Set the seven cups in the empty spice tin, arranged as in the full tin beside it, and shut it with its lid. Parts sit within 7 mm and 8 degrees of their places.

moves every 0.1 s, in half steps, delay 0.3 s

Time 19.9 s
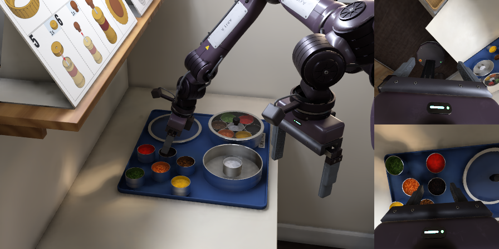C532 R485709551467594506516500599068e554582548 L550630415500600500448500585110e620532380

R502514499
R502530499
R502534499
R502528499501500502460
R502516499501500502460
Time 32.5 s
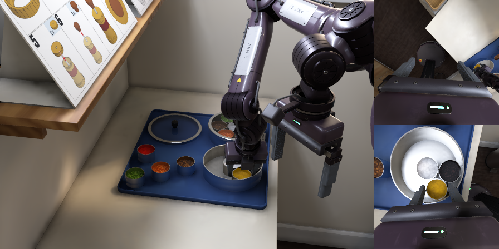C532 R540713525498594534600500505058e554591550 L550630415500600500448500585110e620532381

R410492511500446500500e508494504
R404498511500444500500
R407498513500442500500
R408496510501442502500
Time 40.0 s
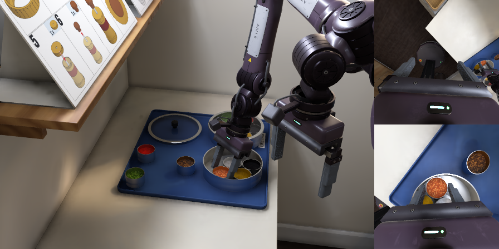C532 R526715525472594481442499581057e557574547 L550630415500600500448500585110e620532381

R421480539
R411494543
R410498545
R410498545
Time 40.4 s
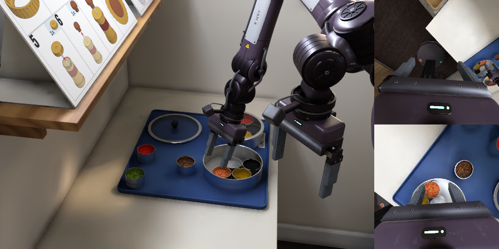C532 R519706529472594481442499581067e559567545 L550630415500600500448500585110e620532381

R411496543
R412496545
R412498545
R415498542
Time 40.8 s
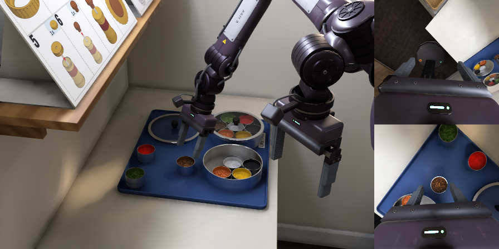C532 R496705540472594480442500581067e556576547 L550630415500600500448500585110e620532381

R429502534
R444506529
R461510523
R479512514
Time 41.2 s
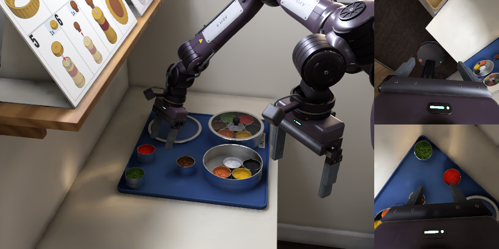C532 R476705550472594480442500581067e552590548 L550630415500600500448500585110e620532381

R496508506
hold
hold
hold
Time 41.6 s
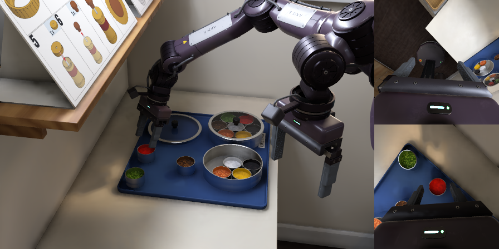C532 R468708554472594480442500581067e552603549 L550630415500600500448500585110e620532380

hold
R506496498
R506504498
R508520497
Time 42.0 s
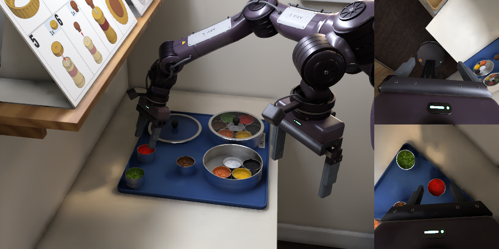C532 R468709554472594481442499581067e552605549 L550630415500600500448500585110e620532380

R508530497
R506532498
R506524498500500500460
R506510498500500500460
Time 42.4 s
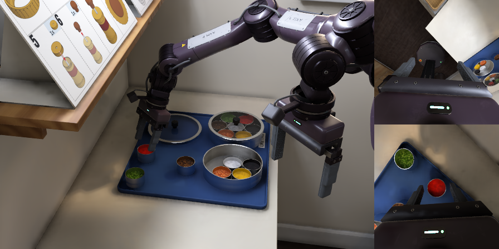C532 R468713554472594481442499581067e552610548 L550630415500600500448500585110e620532380

R506500500500500500460
hold
R506496498501500502460
R506496498501500502490
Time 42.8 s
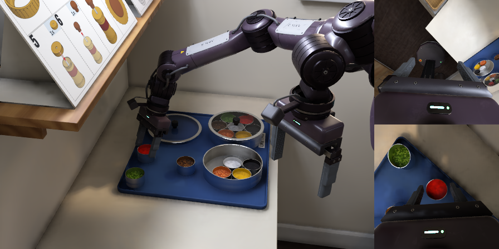C532 R468717554473594480441500581062e551615547 L550630415500600500448500585110e620532380

R506496498500500500490
R506496498500500500490
hold
hold
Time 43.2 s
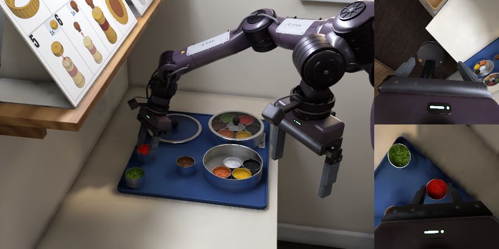C532 R468717554472594480441500581054e552614547 L550630415500600500448500585110e620532380

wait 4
R506496500
R508494499
R510494498
hold
hold
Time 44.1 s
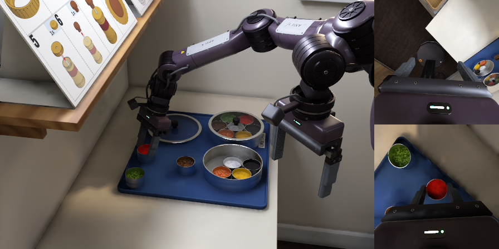C532 R468717554472594480441499581054e552614547 L550630415500600500448500585110e620532380

R506472500
R509448501
R515444499500498500500
R525456493500496500500
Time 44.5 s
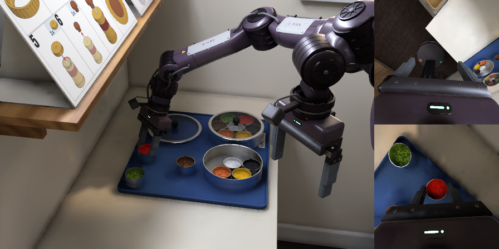C532 R469716554472594480441500581054e552611548 L550630415500600500448500585110e620532380

R535464491500492500500
R544468492498490501500
R566474493498486501500
R587482494500482500500
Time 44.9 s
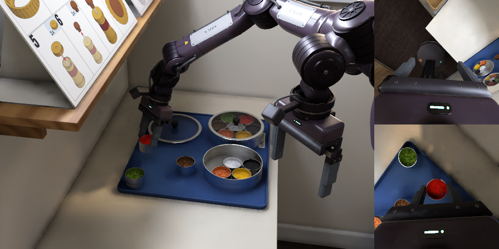C532 R472706553473594480440499580054e551591548 L550630415500600500448500585110e620532380

R602488493500480500500
R607492491500478500500
R607494489500476500500e518462496
R605496490499476498500
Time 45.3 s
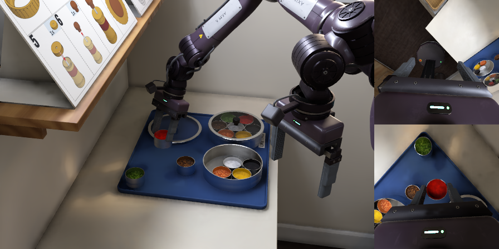C532 R487702552475594477431499572054e554576546 L550630415500600500448500585110e620532380

R605496490499476498500
R607496491500476500500
R607494491500478500500
R603494490499478498500
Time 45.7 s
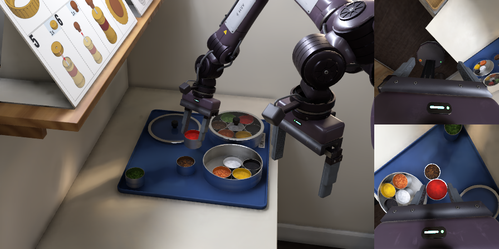C532 R510701550480594473419499559054e557567544 L550630415500600500448500585110e620532381

R588498491497480499500
R574504492498484501500
R554512495500488500500
R535514498500492500500
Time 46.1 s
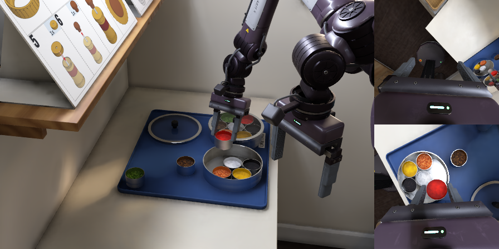C532 R533700548485594470410500544054e558563542 L550630415500600500448500585110e620532381

R518508498
R508502499
hold
hold
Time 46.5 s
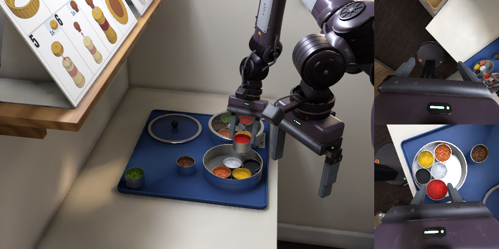C532 R543703547487594468407499536054e557565542 L550630415500600500448500585110e620532381

hold
hold
R500498500
R498500501
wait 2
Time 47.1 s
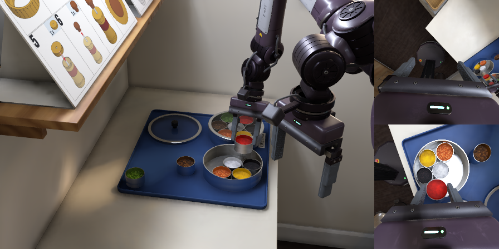C532 R543703547487594468407500536054e557565542 L550630415500600500448500585110e620532381

R504504499
R504510501
R505518502
R506524504
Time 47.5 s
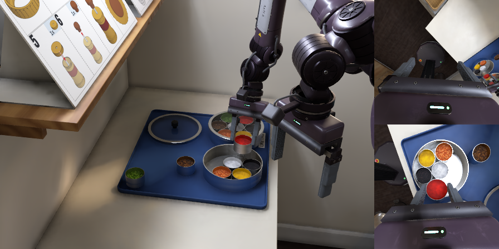C532 R543703547487594468407499536054e557566543 L550630415500600500448500585110e620532381

R505532502
R504538499
R505534496
R505526496502500499510
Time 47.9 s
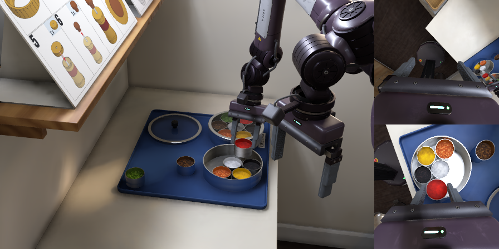C532 R544708547487594468407500536054e556571545 L550630415500600500448500585110e620532381

R506514498502500499504
R504504499500500500500
hold
hold
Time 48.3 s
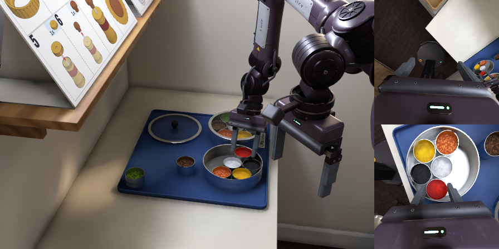C532 R544716547488594469407500536054e555577547 L550630415500600500448500585110e620532381

hold
hold
hold
R500474500
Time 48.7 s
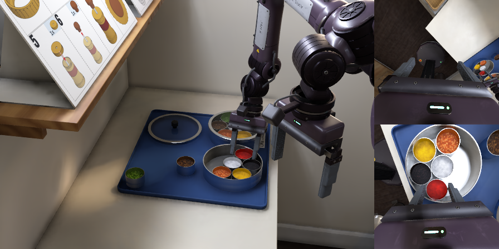C532 R544716547488594469407500536058e555577547 L550630415500600500448500585110e620532381

R495450498500502500510
R472448489500508500500
R444458482500516500500
R423476477500524500500
R411492473500528500500
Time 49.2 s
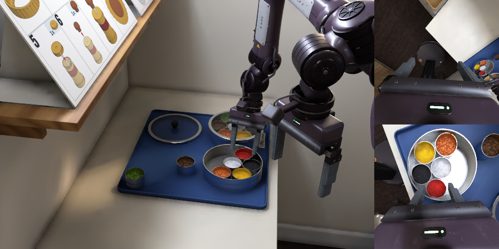C532 R543711547488594469407500537058e556572545 L550630415500600500448500585110e620532381

R406498475501528502500
R406500475501528502500
R407498472500528500500
R409496471500528500500
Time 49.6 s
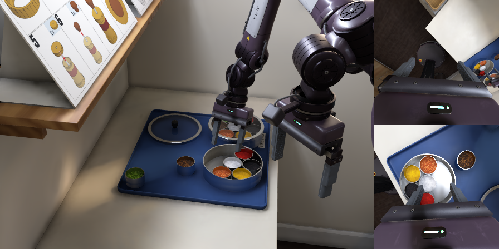C532 R524705541482594472416500554068e557567544 L550630415500600500448500585110e620532381

R408498474501528502500
R408498474501528502500
R408498474500528500500
R409498473500528500500
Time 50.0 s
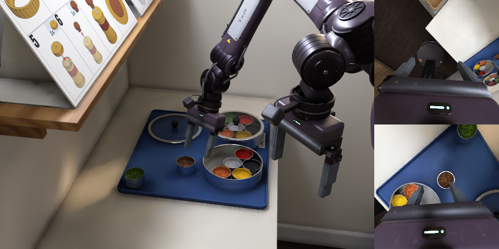C532 R506705536477594476428500569068e556571545 L550630415500600500448500585110e620532381

R411498473501528502500
R415498476501526502500
R427500480501524502500
R441506483502520499500
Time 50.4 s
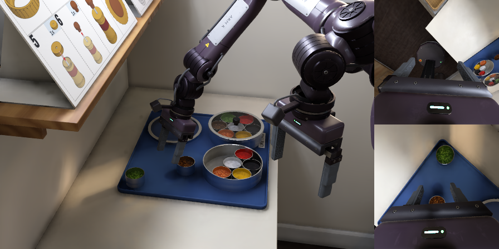C532 R481705529471594482447500585068e553585548 L550630415500600500448500585110e620532381

R460512489502514499500
R478514493500508500500
R492506495
hold
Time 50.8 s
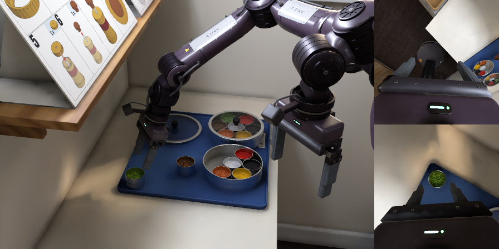C532 R465707525469594487462500593068e551606548 L550630415500600500448500585110e620532381

hold
hold
hold
hold
